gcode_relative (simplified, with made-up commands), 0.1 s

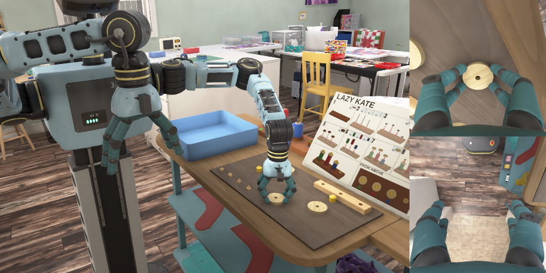R 508 -43 1154, 0 0 -100, 0 100 0, 112, tips 19 -66 131, 19 66 131, -19 66 131, -19 -66 131. L 407 402 842, 0 0 -100, -61 -79 0, 38, tips 19 28 130, 19 -26 130, -19 -29 130, -19 28 130. Base. Camera 1049 -229 1408, -80 48 -37, 53 85 -5

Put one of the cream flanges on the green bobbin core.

T2 G91 G1 X-0.3 Y0.5 Z5.9 A0.0 B0.0 C0.0 S22.3
